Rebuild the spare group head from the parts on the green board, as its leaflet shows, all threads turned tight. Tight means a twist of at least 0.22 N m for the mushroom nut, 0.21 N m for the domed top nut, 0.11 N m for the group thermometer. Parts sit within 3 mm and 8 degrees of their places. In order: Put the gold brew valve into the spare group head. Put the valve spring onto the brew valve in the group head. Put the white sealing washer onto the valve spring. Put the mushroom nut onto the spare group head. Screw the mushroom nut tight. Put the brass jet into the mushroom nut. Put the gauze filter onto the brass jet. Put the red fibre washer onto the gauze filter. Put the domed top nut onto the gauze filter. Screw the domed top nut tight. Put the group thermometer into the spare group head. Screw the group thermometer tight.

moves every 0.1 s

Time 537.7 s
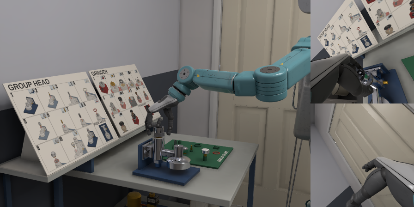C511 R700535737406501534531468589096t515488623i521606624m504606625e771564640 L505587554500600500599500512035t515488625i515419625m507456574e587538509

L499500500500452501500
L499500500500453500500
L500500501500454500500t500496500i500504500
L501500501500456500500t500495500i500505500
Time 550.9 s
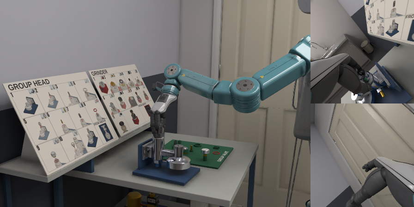C511 R700535737406501534531468589096t515488623i521606624m504606625e771564640 L505588554500600500546500589022t515480625i515428626m506457574e576551535

L500500500500520500500t500497499i500506499
L500500500500533500500t500493498i501510497m500500498
L500500499500542500500t500489498i502515497m500500497e517482456
L500500500500546500500t500488498m500500497
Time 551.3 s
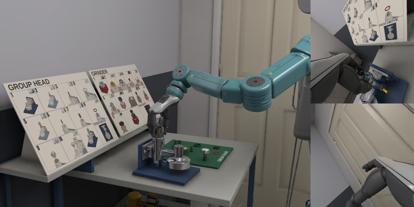C511 R700535737406501534531468589096t515488623i521606624m504606625e771564640 L505588554500600499583500556021t515479624i515430625m506456572e581547522

L500500500501548500500m500500497
L501500500501548499500m500500497
L501500500501547499500m500500497
L501500500501546500500i502514497m500500497
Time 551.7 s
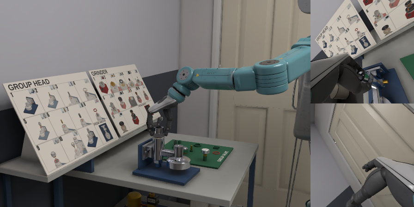C511 R700535737406501534531467589096t515488623i521606624m504606625e771564640 L505588554501600500599499490020t515478624i515429626m506456568e587532508

L500500500501544500500
L500499500500540500500m500500497
L500499499500537500500
L500500499500537500500m500500497
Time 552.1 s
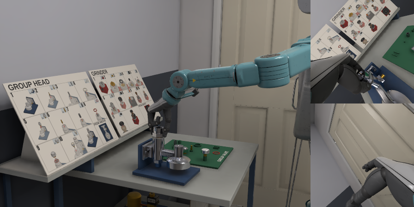C511 R700535738406501534531468589096t515488623i521606624m504606625e771564640 L505588554500600499578500437020t515478624i515429626m506456565e587528507

L500500499500538500500t501490498i502514497m500499498
L500499500501530500500t500495499i501507499m500499500
L500499501500516500500t499500500i499500500m500500502
Lt500501500i500499500
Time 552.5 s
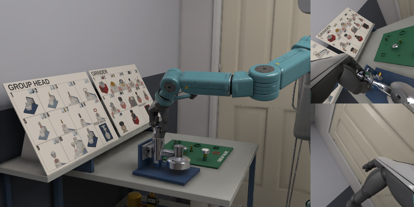C511 R700535737406501534531468589096t515488623i521606624m504606625e771564640 L505588554500600500552500414023t515479625i515428626m506456565e584537513

L501499500500501500500t500501500i500498500m500501501
Lt500502500i501498500
Lt499503500i500497500
Lt500508500i500492500m500500503
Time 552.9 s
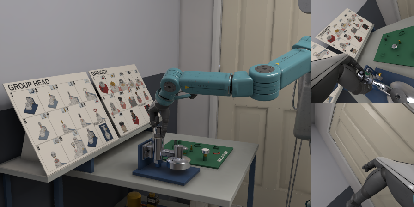C511 R700535737406501534531468589096t515488623i521606624m504606625e771564640 L505588554500600500551500414026t515482625i515425626m506457566e584537513

L500501500499498500500m500500506
L500501500499493500500t500505500m500500506
L499501499500484500500m500500505
L499500498500472500500m500500503
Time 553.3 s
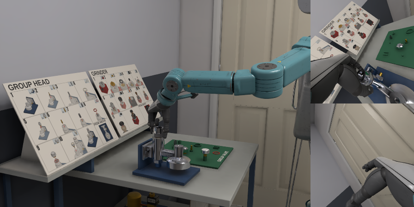C511 R700535737406501534531468589096t515488623i521606624m504606625e771564640 L505588554500600500565500424035t515488625i515419626m506457572e585535511

L500500499500464500500
L501500502500462500500m500500501e505482490
L501500503501462500500e504505497
L500501501501459500500
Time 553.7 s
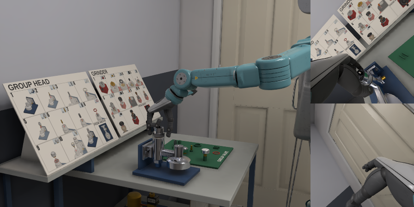C511 R700535738406501534531468589096t515488623i521606624m504606625e771564640 L506588554501600500595499469036t515488625i515419626m506457574e588529506

L499500499500455500500
L499499499500453501500
L499499500500453501500
L499500500500453501500
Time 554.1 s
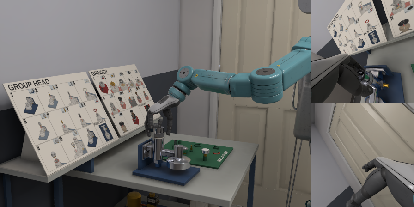C511 R700535737406501534531468589096t515488623i521606624m504606625e771564640 L505588554500600501594500535036t515488625i515419626m506457574e585539512

L500500501500453500500t500499500i500501500
L500500501499455499500t500495500i500505500e481521543
L500501501499458499500
L500500501499467500500i500505500
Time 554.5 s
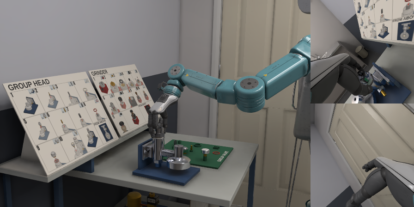C511 R700535738406501534531468589096t515488623i521606624m504606625e771564640 L505588554500600500555500584030t515484625i515423626m506457574e578549529

L501501501500479500500t500496500i500507500
L501500500500490500500t500496500i500507500
Lt500496500i500507500
L500501500500505499500t500495500i500502500
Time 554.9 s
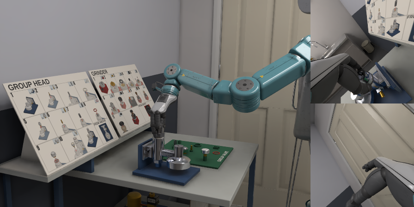C511 R700535737406501534531468589096t515488623i521606624m504606625e771564640 L505588554499600500544500590023t515480625i515428626m506457574e576550535

L500501500500512499500t500495500i500501499
L500500500500524500500t500499500i500504499
L500500500500536500500t500496499i501510498
L500500499500544500500t500492498i502515497m500500497e517479455
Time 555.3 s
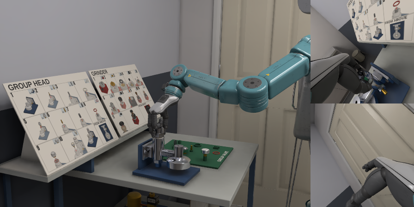C511 R700535737406501534531468589096t515488623i521606624m504606625e771564640 L505588554500600500576500566022t516479625i515429626m506457574e580548526

L500500500500547500500t500489497i502515497
L501500500500548500500t500487497i502514497m500500497
L501500500501549500500m500500497
L501500500501548499500m500500497
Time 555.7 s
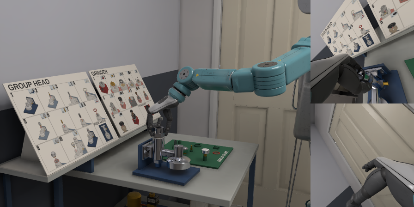C511 R700535737406501534531468589096t515488623i521606624m504606625e771564640 L505588554500600499600500501021t516478624i515429626m506457569e586534509

L501500500501545499500t499488498i501515497m500500497
L501500500501541500500
L500499499500537500500m500500497
L499499498500535500500
